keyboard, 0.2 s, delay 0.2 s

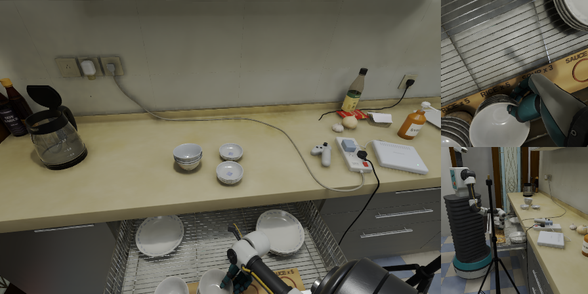R 26 852 302, -66 59 -47, 45 81 38, 14, tips 15 32 124, 20 61 125, 4 60 125, -12 53 120, -27 57 109. Base. Head -38 37. Camera 1487, 1 62 79, 100 -1 0

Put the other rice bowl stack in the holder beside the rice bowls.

> d5 f1 w4 x14
